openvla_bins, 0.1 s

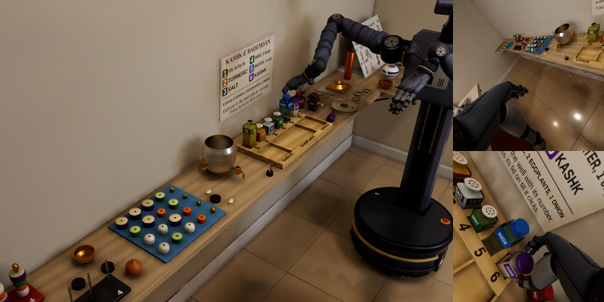R 337 -264 2433, 4 73 68, -96 -16 23, 53, tips 15 13 124, 24 81 125, 6 81 125, -10 41 62, -21 39 57. L 664 -170 1832, -1 85 53, 86 -26 43, 96, tips 15 12 123, 21 -106 124, 4 -106 125, -13 -107 122, -28 -104 102. Base. Camera 1192, 1 -85 -53

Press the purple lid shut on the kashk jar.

128 124 125 128 128 128 142 128 128 128 128 128 128 128 128 128 128 128 128 128 128 128 128 128 128 128 128 128 255 128 128 128 128 128 128 128 128 128 128 128 128 128 128 128 128 128 128
